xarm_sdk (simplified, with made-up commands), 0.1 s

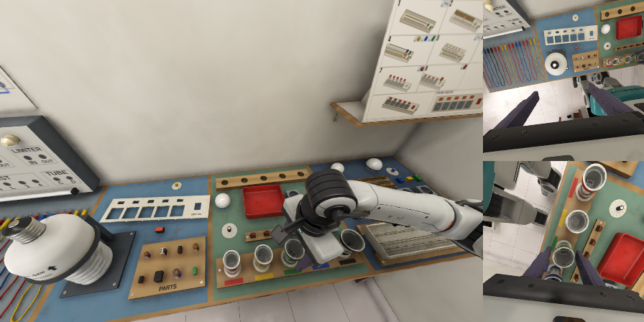R 294 -160 76, 0 0 -100, 97 24 0, 62. L 268 350 450, 0 0 -100, 0 -100 0, 128. Base. Head -6 43. Camera 152 -8 549, 73 -7 -68, -10 -99 0
right.set_servo_cartesian([294.1, -160.4, 75.8, 179.9, -0.1, 103.9])
right.set_gripper_position(414)
left.set_servo_cartesian([267.7, 350.1, 449.7, 180.0, 0.0, 0.1])
left.set_gripper_position(850)
base.move(0.0, 0.0, 0.0)
head.move(-5.8, 43.0)

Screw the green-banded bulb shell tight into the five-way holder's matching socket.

right.set_servo_cartesian([294.1, -160.4, 75.8, 179.9, -0.1, 109.9])
left.set_servo_cartesian([267.5, 350.4, 449.8, 180.0, 0.0, 0.1])
base.move(-0.1, 0.0, 0.0)
